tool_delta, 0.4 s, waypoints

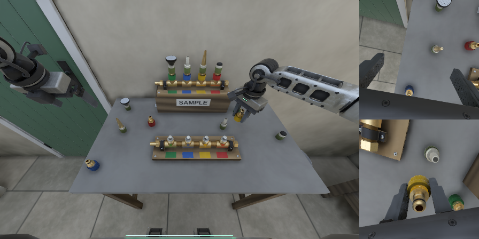R 258 400 364, 0 100 0, -51 0 86, 33. L -340 273 308, 0 94 34, 100 0 -1, 110. Base. Head 0 49. Camera 496, 0 75 66, 100 0 0

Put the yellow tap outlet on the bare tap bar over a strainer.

R562504485500500408490 L499499500500500500500 B500500500 E500500
